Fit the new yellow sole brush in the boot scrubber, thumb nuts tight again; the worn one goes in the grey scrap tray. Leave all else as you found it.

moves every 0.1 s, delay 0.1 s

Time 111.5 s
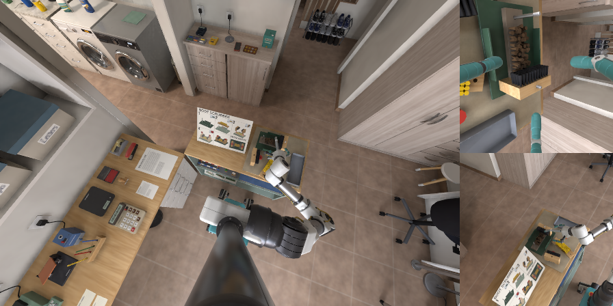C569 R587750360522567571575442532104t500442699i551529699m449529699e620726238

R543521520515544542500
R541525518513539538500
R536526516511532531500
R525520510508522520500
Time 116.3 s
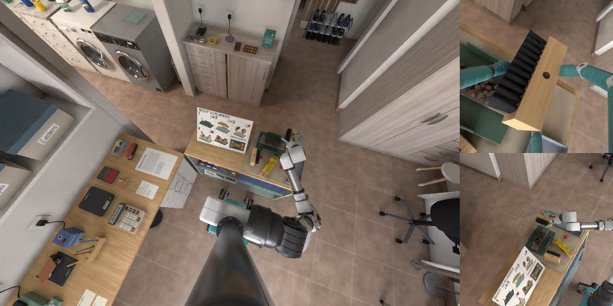C569 R617755378523567571595500470066t500455700i531520700m469519700e610734242

R564535504500487500500
R562541503500487500500
R556545502501488500500
R542546501501491500500
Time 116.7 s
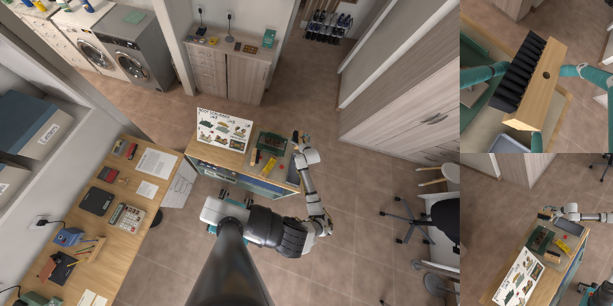C569 R634766380513568573599500483066t500455700i531520700m469519700e619727237

R526544500501494500500
R512532499
R504518499
hold
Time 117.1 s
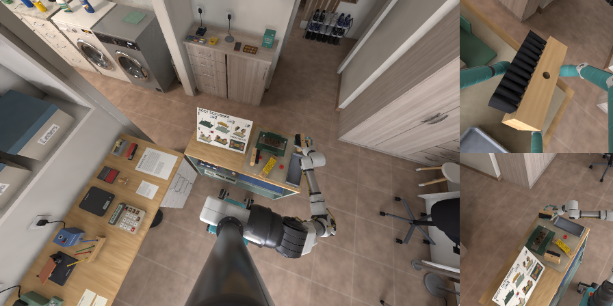C569 R642779381507567574600500490066t500455700i531520700m469519700e621724237

hold
hold
hold
hold
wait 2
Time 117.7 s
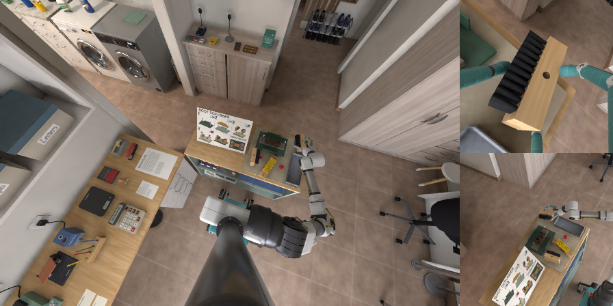C569 R643780381507567574600500490066t500455700i531520700m469519700e621725237

R498497500
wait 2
R498502499
R497506499500499499500
R497509499
R497508499
R498505499
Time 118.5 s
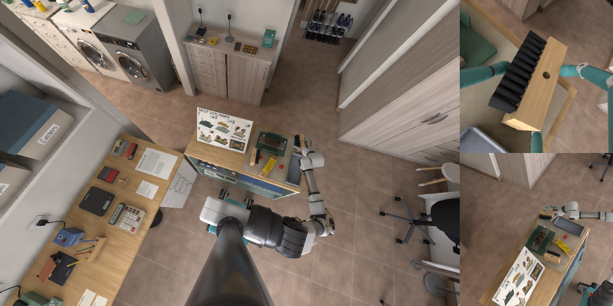C569 R643782381507567574600500491066t500455700i531520700m469519700e620725237

R498502499
hold
hold
hold
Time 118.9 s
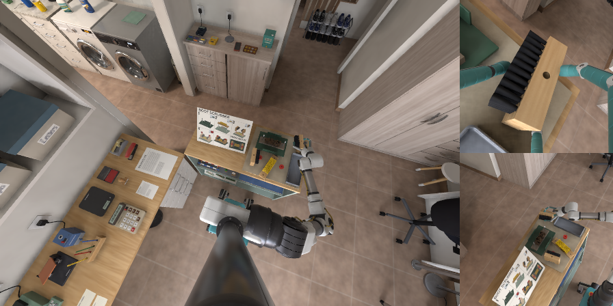C569 R642784381507567574600499491066t500455700i531520700m469519700e620726238

Rt500474499i520511500m480511500
Rt500472499i523513500m477513500
Rt500472498i524515500m476515500
Rt500493499i507504499m493505499
Rt500508500i496497499m504497499
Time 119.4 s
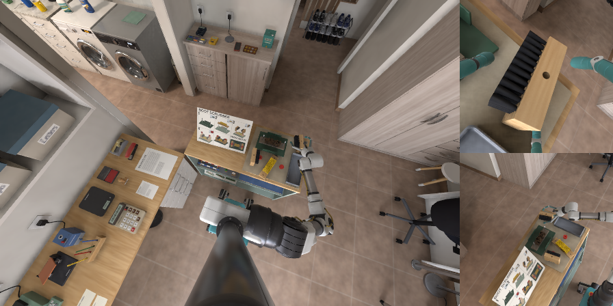C569 R643784381507567574600499491118t500428699i553532700m447532700e620726238

Rt500512501i492494500m508494500
Rt500509500
Rt500504500m503498500
Rt500502500i499499500
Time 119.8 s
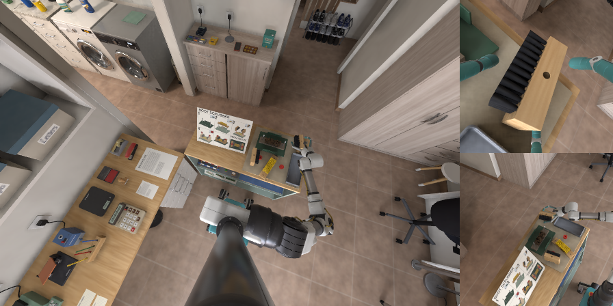C569 R643784381507567574600499491103t500437699i548528700m452528700e620726238

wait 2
R498488494t500503500e508492493
R498477489t500505500
R497468485t500505500
R497464483i495497500m505497500
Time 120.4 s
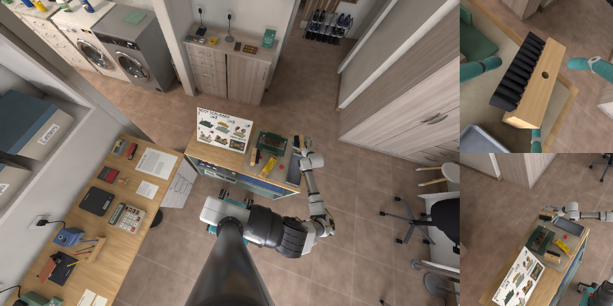C569 R643782380507567574600499491098t500442699i547527700m453527700e621725236

R497463483t500502500i501500500m499500500
R497462483t500501500i502501500m499501500
R495462482499498499500
R492461484497496496500
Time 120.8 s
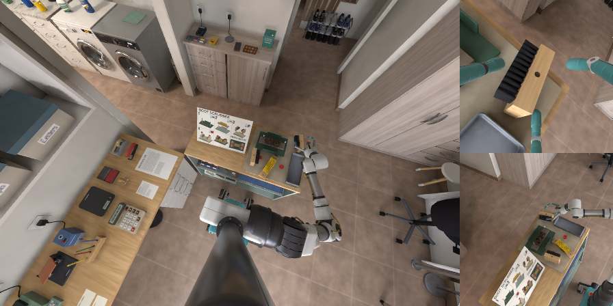C569 R642771375508567574600499491095t500446699i546527700m454527700e625720230

R479465492490489491500m499500500
R464470503483482485500
R451478514476474480500
R443486521472468478500
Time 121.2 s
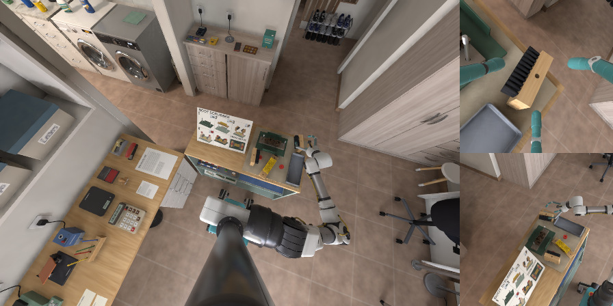C569 R637761372506572569600492499096t500446699i547527700m453527700e630714231

R441491525469463478500
R441493526468460480500
R441494527468457482500
R441495527469455486500
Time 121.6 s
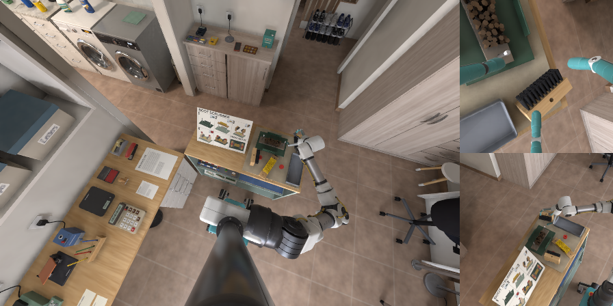C569 R620759377504588547589475538096t500446699i547527700m453527700e630710254

R439497528470455489500
R438499528471456493500
R441501526475463496500
R448502522481470498500
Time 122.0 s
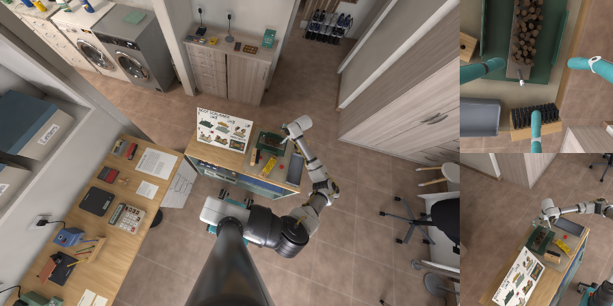C569 R603760384501598518558485580096t500446699i547527700m453527700e621703282

R464501514488481499500
hold
hold
hold
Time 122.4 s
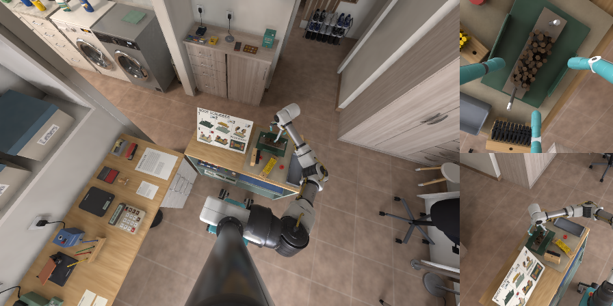C569 R591761387500600501535499594096t500446699i547527700m453527700e611698297

hold
hold
hold
hold
R498514499e499502500
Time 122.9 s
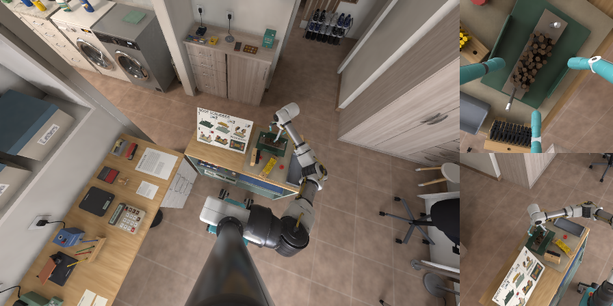C569 R590761388500600500534500594096t500446699i547527700m453527700e610698298

R498530500
R498546499
R498553500
R499550500
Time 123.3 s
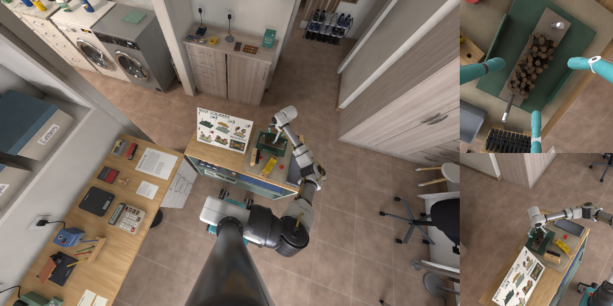C569 R590770388500600500534500594096t500446699i547527700m453527700e609700298

R499543499
R499532499
R499524499
R499515499
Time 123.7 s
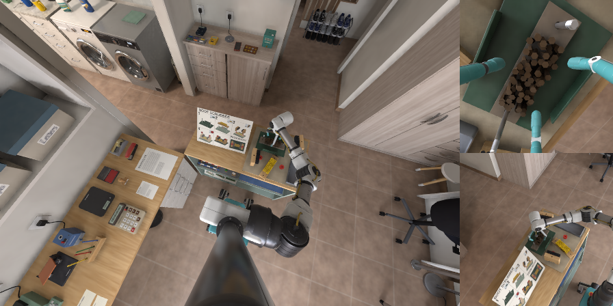C569 R590783388500600500534500594096t500446699i547527700m453527700e605705297

hold
hold
hold
hold
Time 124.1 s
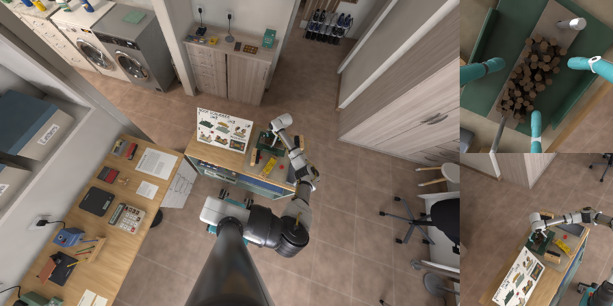C569 R590786388500600500534500594096t500446699i547527700m453527700e604706297

hold
Rt500519500i480488500m520489500
Ri481489500m519489500
Ri482489500m518490500
Rt500506500i483489499m516490500
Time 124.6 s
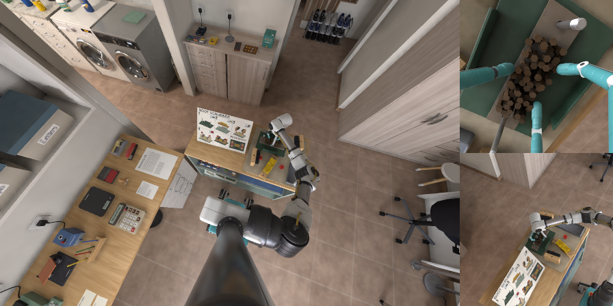C569 R590786388500600500534500594063t500460700i531519700m469519700e605706297

Rt500510499i484488498m515488499
Rt500515498m515485498
Rt500521497i492490498m515480495
Rt500525496m514478494
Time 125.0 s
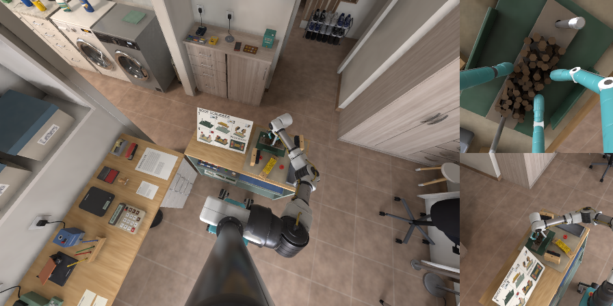C569 R590786388500600500534500594050t500459700i521517701m480516701e605706297

Rt500527494i494490498m512479494
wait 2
R499486499
R499474500
R499461500
R499456499e510484504
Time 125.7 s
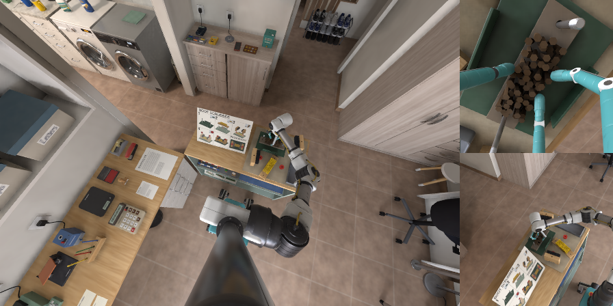C569 R590784388500600500534500594049t500460700i521518701m480517701e605706296

R499454499e510482505
R498455500499500500500e508481506
R498455499e507482506
R499455499e507482505
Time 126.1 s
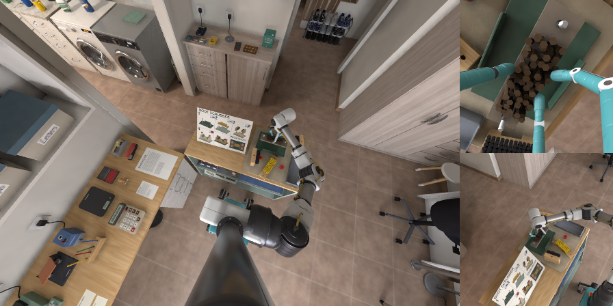C569 R590771388500600500534500594049t500460700i521518701m480517701e608701297

R502454493499495500500
R507455486500490500500
R516465470499481500500
R526477457500473500500
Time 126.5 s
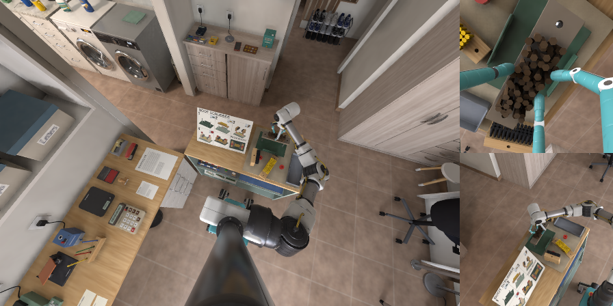C569 R591758387500600500530500595049t500460700i521518701m480517701e612696297

R532488448499467500500
R533494446499464500500
R531497447499463500500
R530498450499462500500
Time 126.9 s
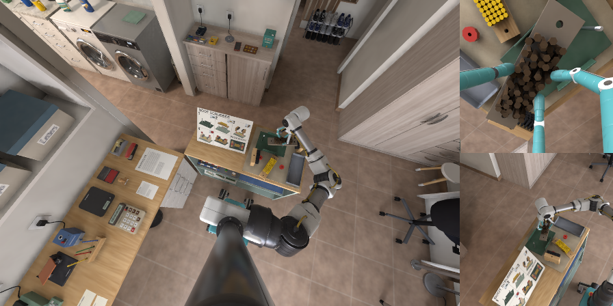C569 R599753374500600500500500600049t500460700i521518701m480517701e624694286

R528498451499462500500
R528499452499462500500
R527501453499462501500
R528505453499462500500
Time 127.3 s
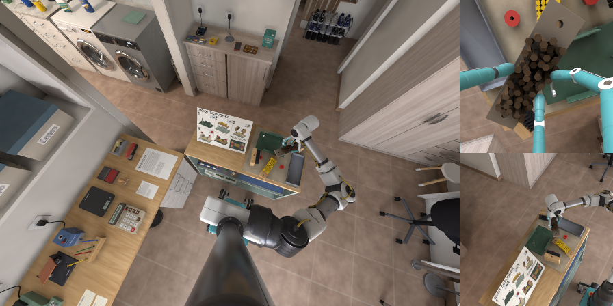C569 R608753359500600500461500592049t500460700i521518701m480517701e633692271

R528511453499462500500
R528518453499462500500
R527528454499463500500e517488449
R526537455499464500500
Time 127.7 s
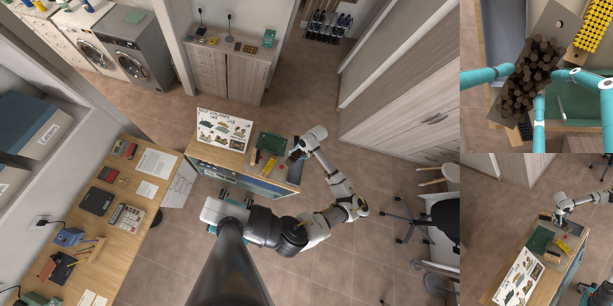C569 R617756345500600500429500570049t500460700i521518701m480517701e640689256

R523541460500468500500
R519540467500474500500
R512528478500483500500
R506516487
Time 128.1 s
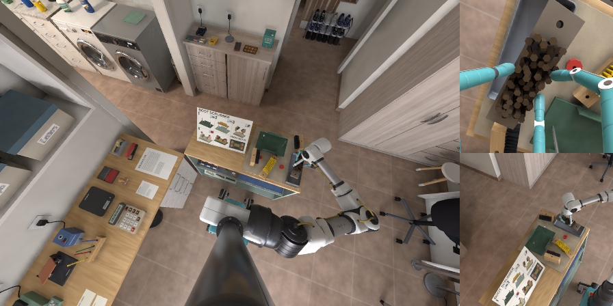C569 R624768333500600499409500541049t500460700i521518701m480517701e643687244

hold
hold
hold
hold
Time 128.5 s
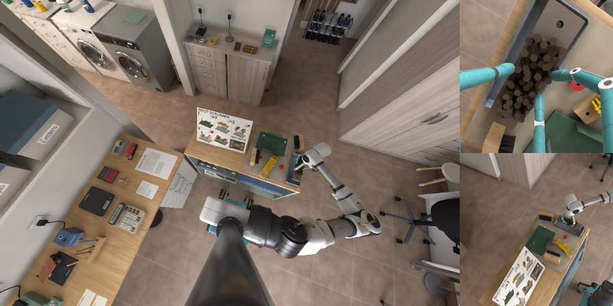C569 R626772330500600499406500534049t500460700i521518701m480517701e643687241

R498511500501500501500
R497523501502499502500
R497533501
R497534501502500501500
R498529500
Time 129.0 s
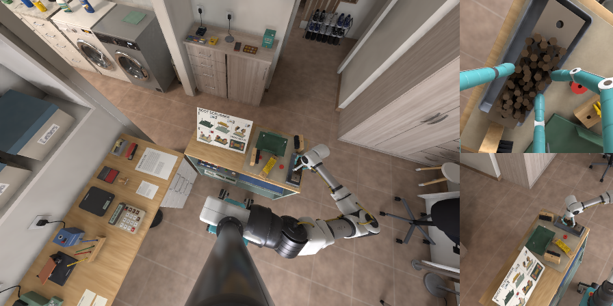C569 R626777330498600500406498533049t500460700i521518701m480517701e643689241

R498522499501500500500
R498515499
R499510499
R499506500
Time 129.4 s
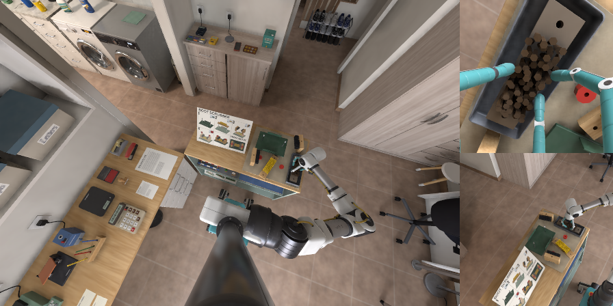C569 R626786330498600501406497533049t500460700i521518701m480517701e641692241

hold
hold
hold
Rt500491500i512507500m488507500
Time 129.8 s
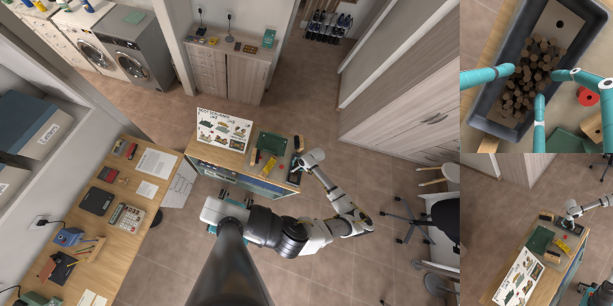C569 R626788331498600501406497533049t500460700i521518701m480517701e641693241

Rt500485500i518510500m483510500
Rt500480499i519511500m482511500
Rt500492500i510505500m486507499
Rt500505500i501497499m497499499
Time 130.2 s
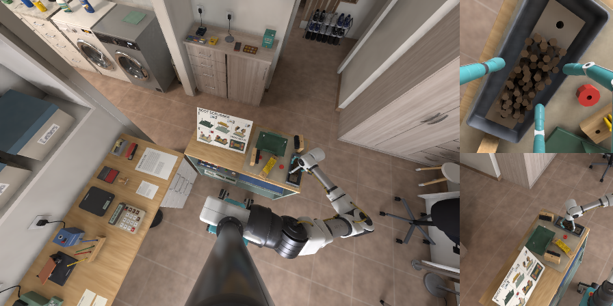C569 R626788331498600501406497533088t500443699i539528701m463527701e641693241

Rt500515500i497494499m502495499
Rt500509500m504495499
Rt500502500i498497499m502496499
hold
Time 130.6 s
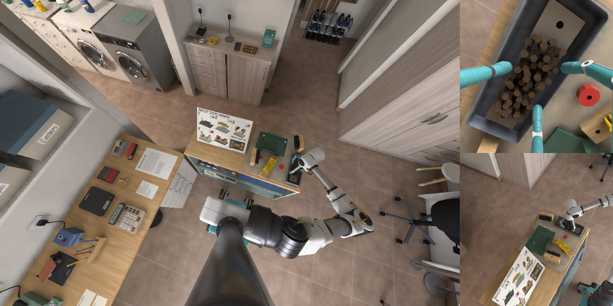C569 R626788331498600501406497533075t500455699i537522700m463522700e641693241

Ri500499500
Rt500499500
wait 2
R499488499t500497500i507504500m493504500
R498476499t500492500i510506500m490506500
R494466500500501500500t500493500i509505500m491505500
R487462501500502500500
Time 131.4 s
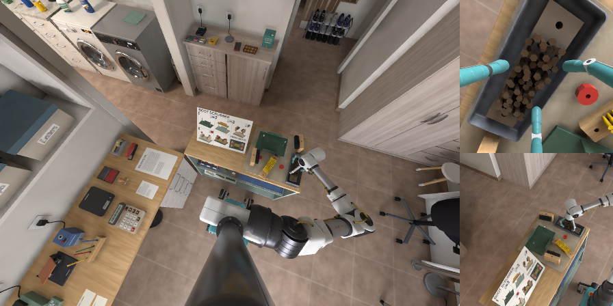C569 R626786330498600501406497533087t500449699i543525700m457525700e642692241

R471466503500505500500
R455471505500508500500
R441479507499511499500
R434484508499513499500
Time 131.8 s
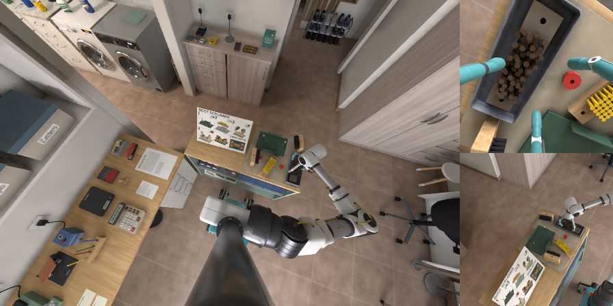C569 R619775331498600502407497537096t500446699i547527700m453527699e642690242

R430489508499514499500e488517531
R429491509499514499500
R429492508499514499500
R431492508499513499500
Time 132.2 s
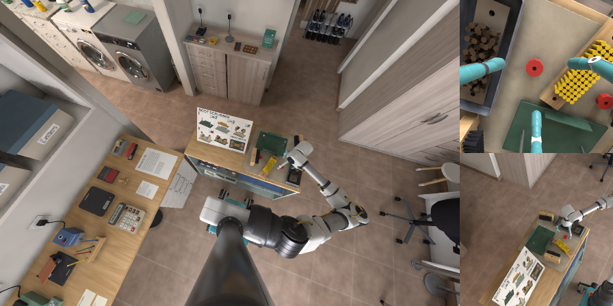C569 R600771334499600501413499550096t500446699i547527700m453527699e639695251

R437492507500511499500
R446493506500508500500
R463495504500505500500
R479497502
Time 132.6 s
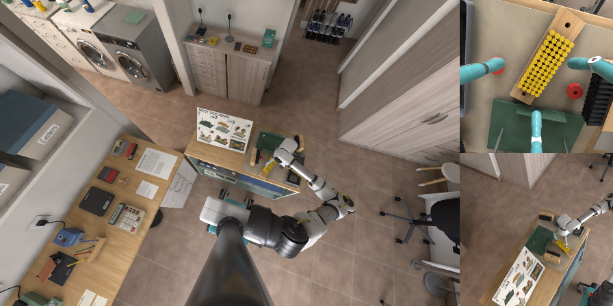C569 R581769336500600501420500560096t500446699i547527700m453527699e633702262

hold
hold
hold
hold
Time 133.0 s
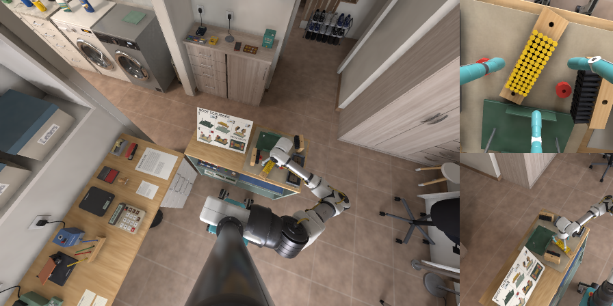C569 R576769337500600501421500562096t500446699i547527700m453527699e631703264

hold
hold
hold
R499500500
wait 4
R499512499
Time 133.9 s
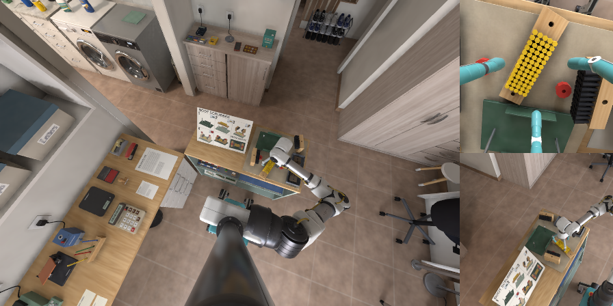C569 R576769337500600501421500562096t500446699i547527700m453527699e631703264

R499525499500499500500
R499537498
R499540499500498500500
R499537499
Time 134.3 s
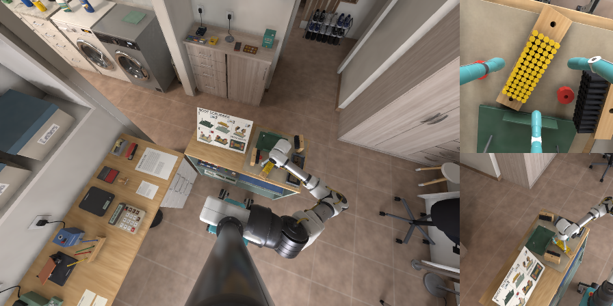C569 R576776337500600500421500561096t500446699i547527700m453527699e630705263

R499531499
R499525499
R499519499
R499512499
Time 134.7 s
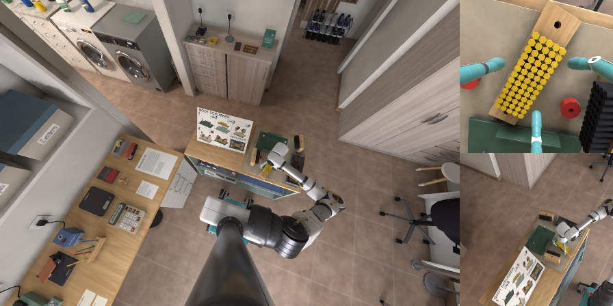C569 R576786337500600500420500560096t500446699i547527700m453527699e628709262

hold
hold
hold
hold
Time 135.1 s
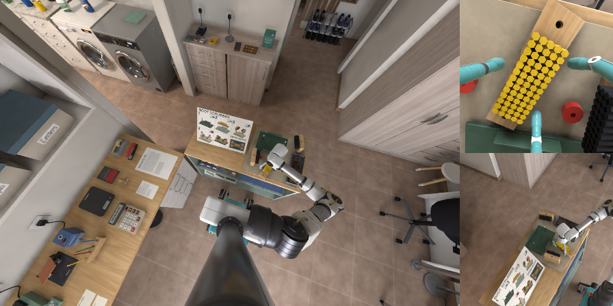C569 R576789337500600500420500560096t500446699i547527700m453527699e628710262

Rt500514500i490494500m510494500
Rt500519500i481489500m518489500
Ri482489500m518490500
Rt500507500i483490500m516491500
R499499500t500510499i484489499m515490500
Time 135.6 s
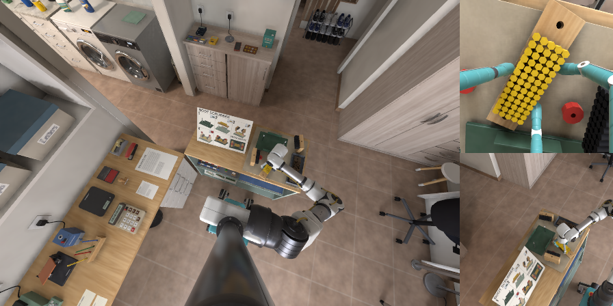C569 R576789337500600500420500560063t500460700i531519700m468519700e628710261

Rt500514499i486488499m514487500
Rt500519498m514484498
Rt500523496i493489498m511483497
Rt500527494i495490498m509483496
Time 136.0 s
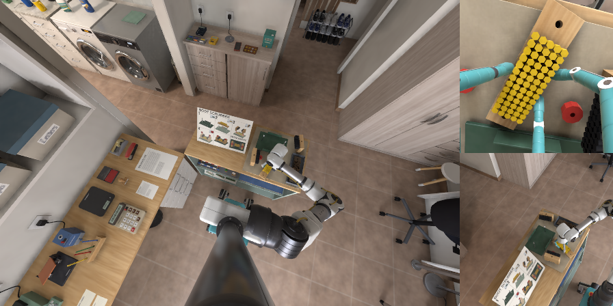C569 R576789337500600500420500560051t500460701i521517701m479517702e628710262

Rm507484497
hold
hold
R499488500
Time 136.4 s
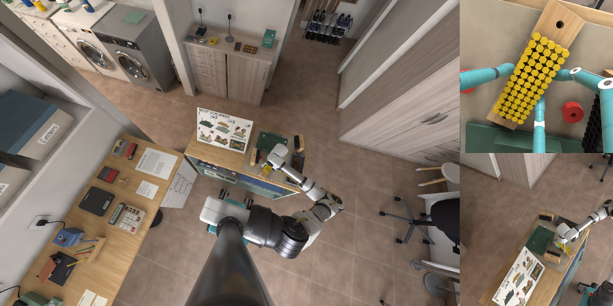C569 R576789337500600500420500560051t500461700i521518701m479518702e628710262

R499476500
R499464501499502499500
R499457502500505500500
R500449508500512500500
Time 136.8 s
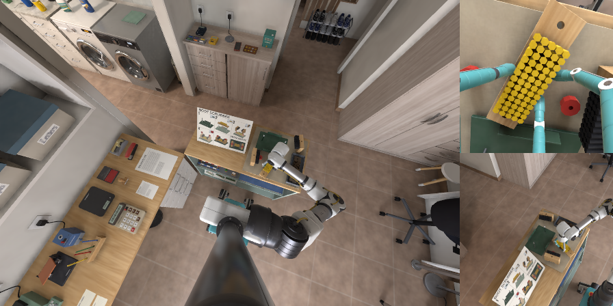C569 R576783337500600500421500561051t500461700i521519701m478518702e629709262

R502444514500519500500
R504442522500526500500
R505445529499531500500e498482527
R507453536499533500500e498476532
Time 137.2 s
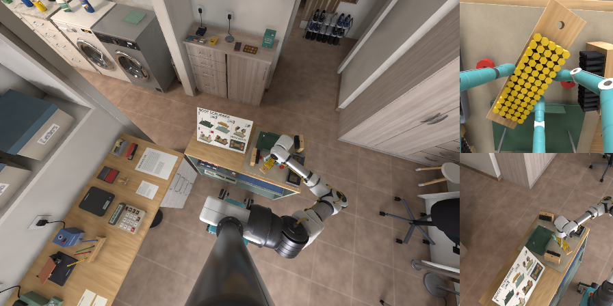C569 R577767342500600500434500575051t500461700i521519701m478518702e630705266

R508462542500534499500e496475534
R510473546500534499500e492481533
R511482549500535499500
R512489551500535500500
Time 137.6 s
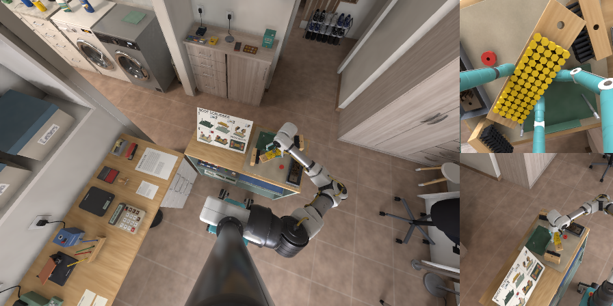C569 R580756354500600500465500594051t500462700i521519701m478518702e628698276

R512494553501535499500
R513497556501535499500
R513498558501534499500
R513499557501531499500
